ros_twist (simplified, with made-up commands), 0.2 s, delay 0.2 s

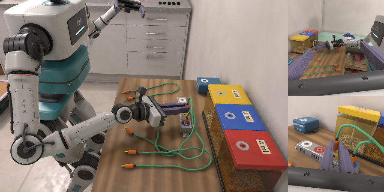R 585 -169 68, 88 44 -19, 45 -89 1, 12. L 312 280 305, 19 -98 -7, -95 -20 24, 128. Base. Camera 482 -857 603, -7 81 -58, 100 9 1

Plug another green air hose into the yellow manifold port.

right_twist: {linear: {x: -0.001, y: -0.003, z: -0.029}, angular: {x: -0.03, y: 0.06, z: 0.00}}
right_gripper: {position: 0.000}
left_twist: {linear: {x: 0.000, y: 0.000, z: 0.000}, angular: {x: 0.00, y: 0.00, z: 0.00}}
left_gripper: {position: 0.128}
cmd_vel: {linear: {x: 0.000, y: 0.000}, angular: {z: 0.00}}
